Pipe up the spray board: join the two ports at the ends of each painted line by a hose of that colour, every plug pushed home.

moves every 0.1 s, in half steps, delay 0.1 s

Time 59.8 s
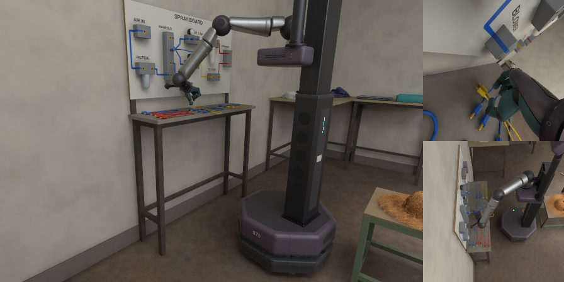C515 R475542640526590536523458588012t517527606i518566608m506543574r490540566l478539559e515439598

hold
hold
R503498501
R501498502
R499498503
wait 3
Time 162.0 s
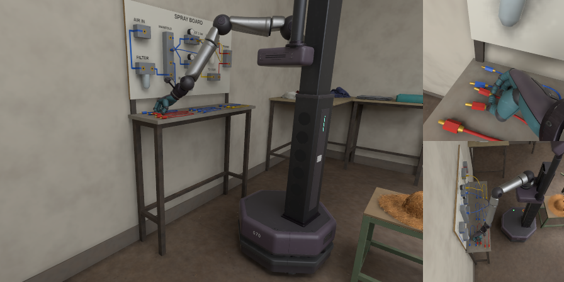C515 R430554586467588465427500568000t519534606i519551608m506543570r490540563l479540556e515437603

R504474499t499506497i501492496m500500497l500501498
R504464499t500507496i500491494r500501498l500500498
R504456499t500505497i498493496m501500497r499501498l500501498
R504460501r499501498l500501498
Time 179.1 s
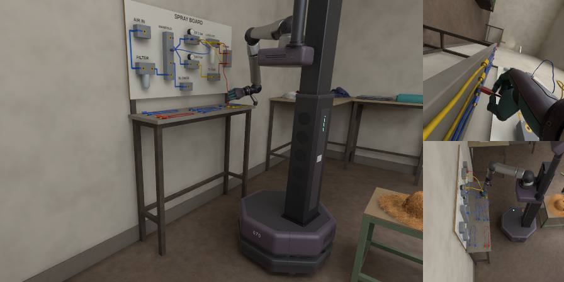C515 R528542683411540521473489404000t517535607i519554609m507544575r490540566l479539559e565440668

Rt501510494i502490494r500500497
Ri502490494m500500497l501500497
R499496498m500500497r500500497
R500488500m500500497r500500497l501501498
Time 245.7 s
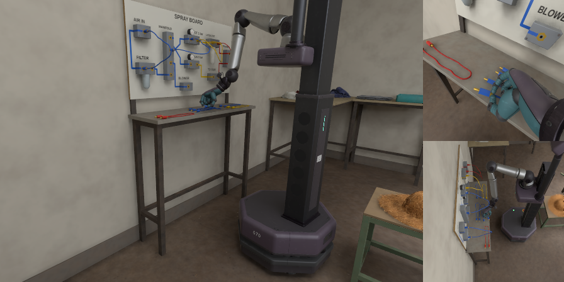C515 R495547617482592465411500545000t517535607i520551609m506544564r490543556l478541552e547419653

R485492469489506491500
R474486448481512488500
R468480431475516483500
R463476417468520479500
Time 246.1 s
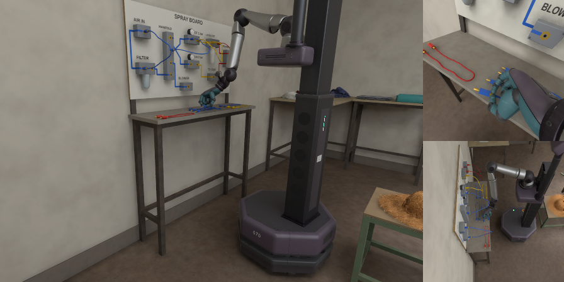C515 R493546613485591461412506548000t517535607i520551609m506544564r490543556l478541552e545418650

R462472409462520477500
R465468404460522476500
R471464402459522474500
R478460404459522474500
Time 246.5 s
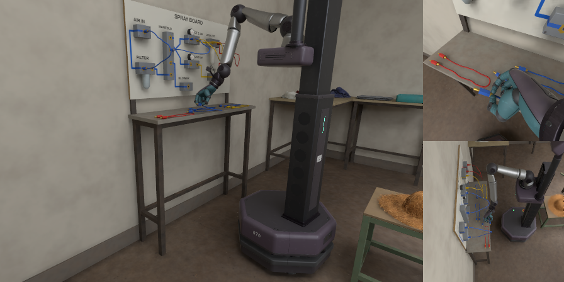C515 R488543601489585448418522553000t517535607i520551609m506544564r490543556l478541552e540414644

R485458406457522474500
R492456410457522474500
R497454412457522474500
R505452416457520473500
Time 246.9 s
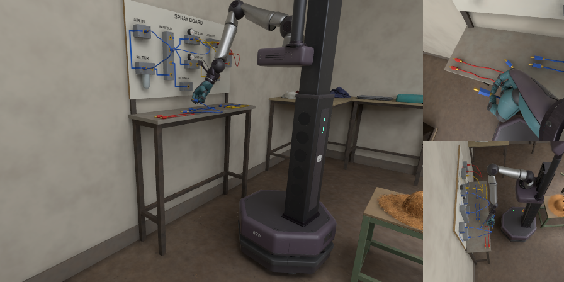C515 R484536585493573432430545555000t517535607i520551609m506544564r490543556l478541552e537410638

R511450420457520473500
R518448424459520472500
R522444429459520472500
R522438433459520472500
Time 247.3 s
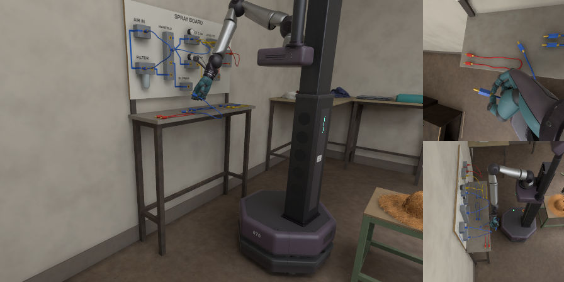C515 R485528570494554416446569548000t517535607i520551609m506544564r490543556l478541552e537408636

R521432438457522474500
R519428445457522474500
R517424450457522474500
R515420457458522476500
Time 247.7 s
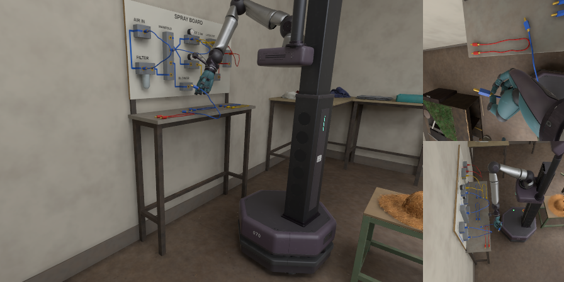C515 R488517560490535407463585536000t517535607i520551609m506544564r490543556l478541552e539405638

R512418462456524477500
R512416466457524479500
R509414470457526479500
R508412474457526479500
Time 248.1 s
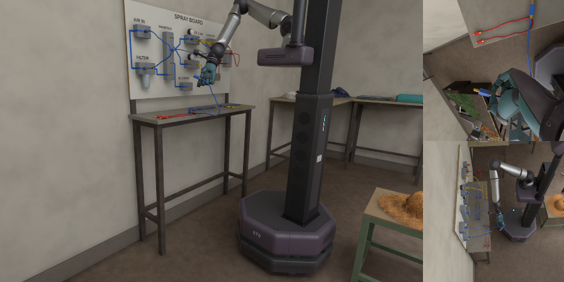C515 R489504553481515403479596519000t517535607i520551609m506544564r490543556l478541552e544403642

R507412477455526480500
R504410482456526481500
R505410484454526482500t501506497i500494496
R503408484454524484500t501507496i500493495m500501499
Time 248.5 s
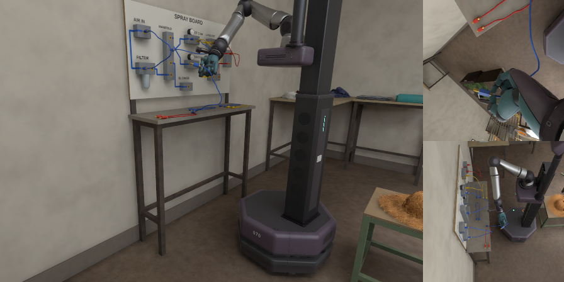C515 R489490549468496405491600498000t517535607i520551609m506544564r490543556l478541552e551405649

R503410484454524484500t501508496i501492495
R501410485454524484500t502509496i502491495
R498412482452522485500t502510495i502491494r500501499
R491418474452522485500t502511495i502490494
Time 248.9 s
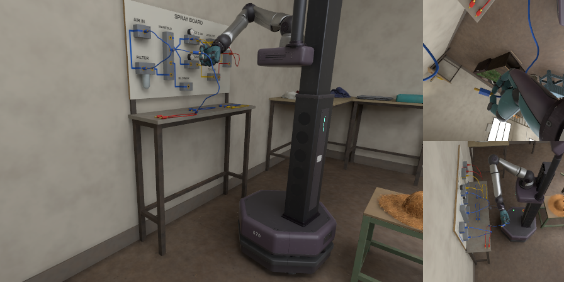C515 R489475547454477414499597475000t517535606i519551608m506545563r490543556l478541552e558412658

R480434467452520485500l500501499
R471478464455520480500
R465526466457518474500
R460574469466516474500
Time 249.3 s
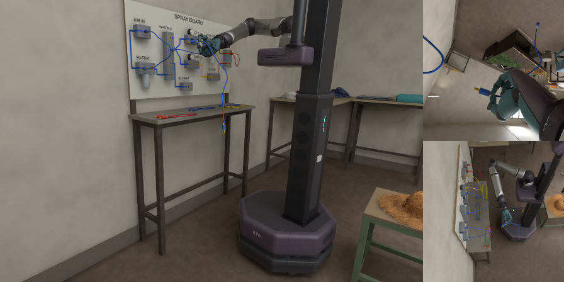C515 R486464543442462428503587451000t517535607i519551608m506545563r490543556l478542551e559432664

R457602474474512475500
R451618487487512481500
R440622504497512486500t501508496i501492495
R426612532504514494500t501505498i501495497
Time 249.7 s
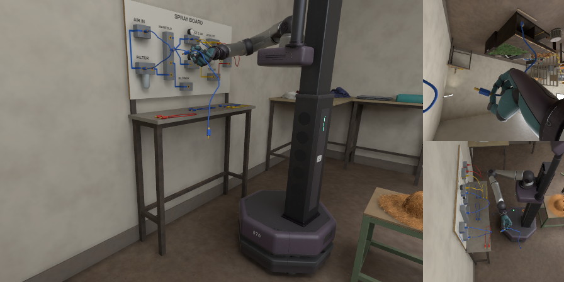C515 R478477539432460439510577438000t517535607i519551608m506545563r490543556l478542551e557459661

R414592557509516501500
R408564584513520506500t501507497i499494496
R406536602514522510500t502506497
R408512614515524514500r500500501l501499501
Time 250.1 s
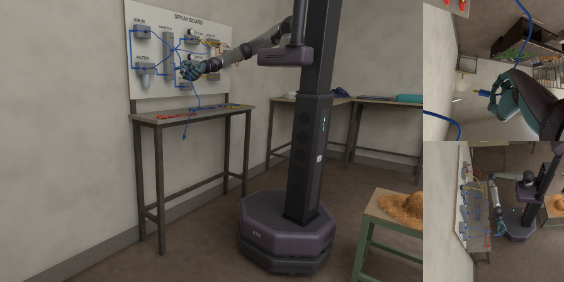C515 R465493546426462444506579439000t516535607i520551609m506545563r490543556l478542551e554464658

R410498620514524516500t502506497m500500501
R411492624515524518500
R413488623515524518500
R419486615515522518500
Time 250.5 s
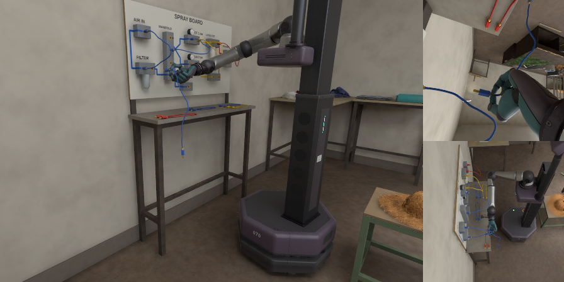C515 R450494564423460450492584446000t516535607i519551608m506545563r490543557l478541552e554460660

R428488603514518516500
R441488586511514513500
R455492566508512510500
R472492541504508507500
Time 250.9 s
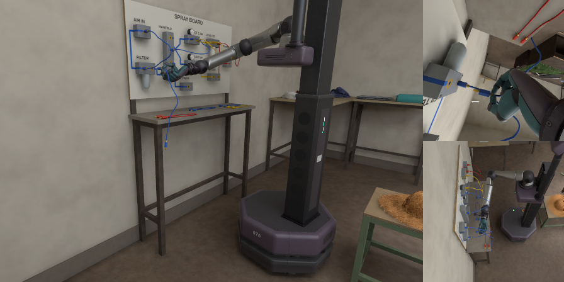C515 R437493581422457455479586454000t516535607i519551608m506545564r490543557l478541552e554457660

hold
hold
hold
R503498501
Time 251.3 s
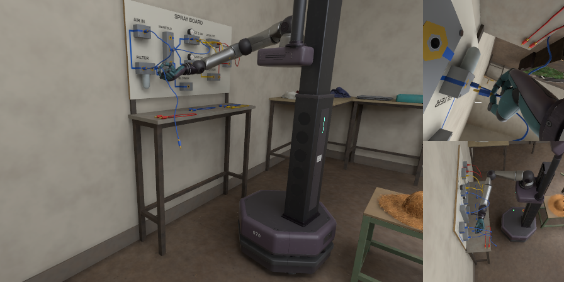C515 R433492587421456457475586456000t516535607i519551608m506545564r490543557l478541552e554457660

hold
hold
hold
hold
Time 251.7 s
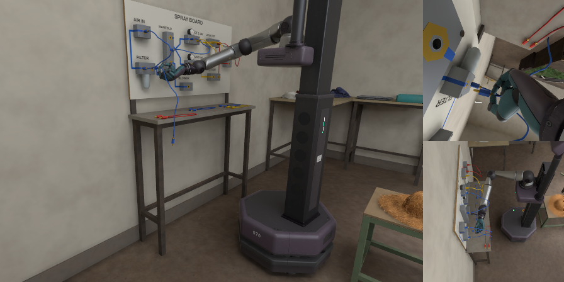C515 R433492587421456457475586456000t516535607i519551608m506545564r490543557l478541552e554457660

hold
hold
hold
hold
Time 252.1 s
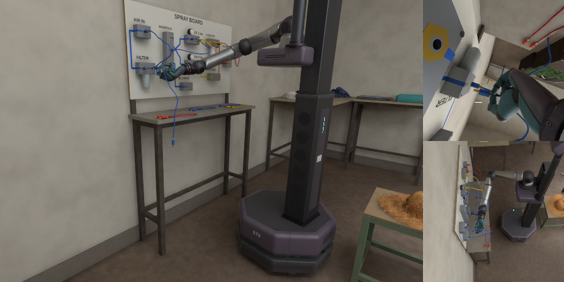C515 R433492587421456457475586456000t516535607i519551608m506545564r490543557l478541552e554457660

R501498502496500495500
R498500505492500490500
R494500506489500487500
R494500508489500487500
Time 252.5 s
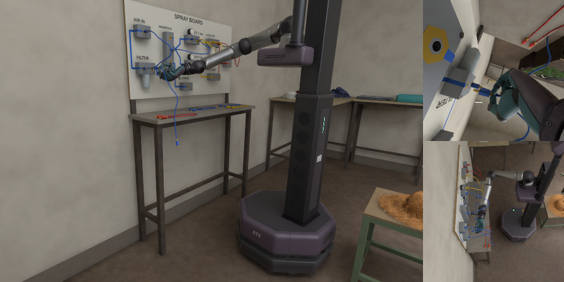C515 R433492587421456458476586455000t516535607i519551608m506545564r490543557l478541552e553456660

R493500511492500490500
R491498511
R491498511
R491498510
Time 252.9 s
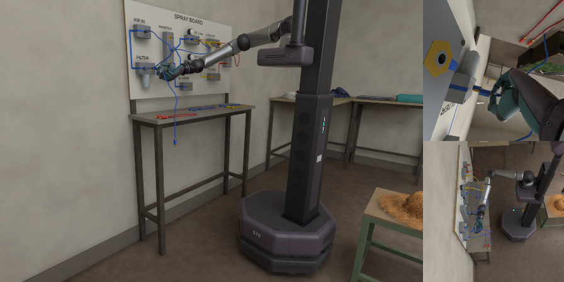C515 R431493589418459460482585451000t516535607i519551608m506545564r490543557l478541552e551450659

R492496509
R492498509
R492498509
R494498506
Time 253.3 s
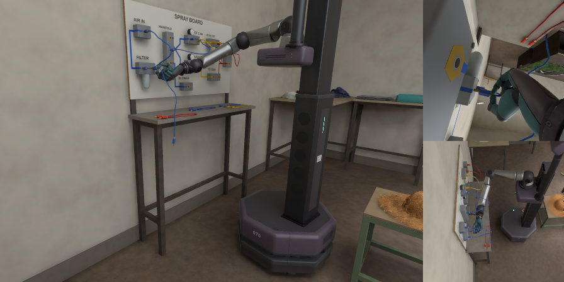C515 R430493590418460460482585451000t516535607i519551608m506545564r490543557l478541552e549448658

R496498506
Rt502507497i501493496
Rt502508496i501492495m500500499r500500499
Rt503509495i502491494
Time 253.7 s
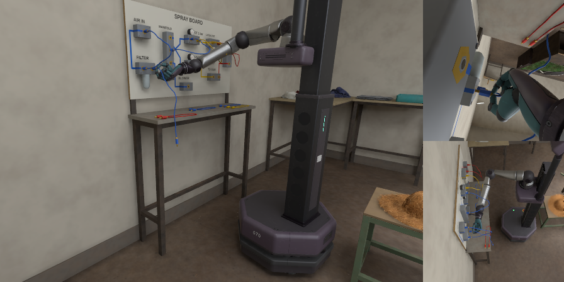C515 R429493590418460460482585451000t516535607i519551608m506545564r490543557l478541552e548448657

Rt503510495l500501499
R500496506500502500500t503511494i499490493
hold
hold
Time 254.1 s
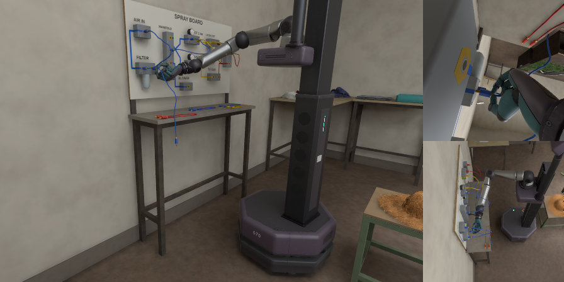C515 R429493591418460460482585451000t515535607i520551608m506545563r490543556l478542551e548448657

hold
hold
R496498508501502502500t504513493i503488492
R491498511t505520488i504483487m500500501r500500501l500499501
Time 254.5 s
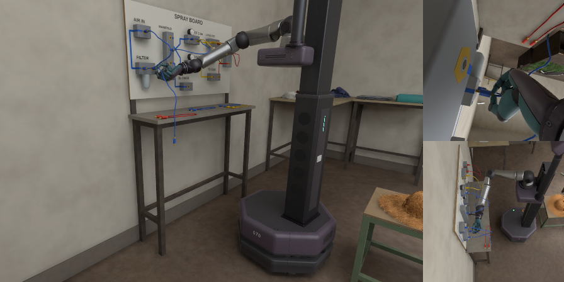C515 R429493591418460460482585451000t515535607i519551608m506545563r490543556l478542551e548448657

R488498515501502504500t506522486i505481485
R486496520i505480484
R486496526t506522485r500500499l501500500
R488494527m500500499
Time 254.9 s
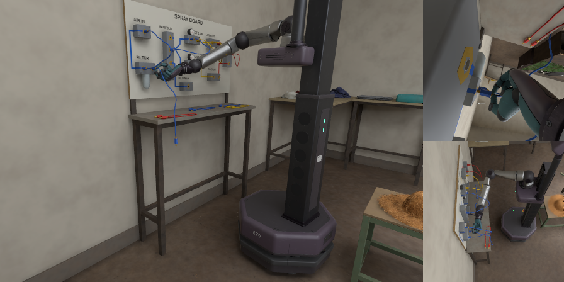C515 R428493591418459460481585451000t514536607i519551608m506545563r490543557l478541552e548449657

R486494532
R483494537
R480494541
R478496546
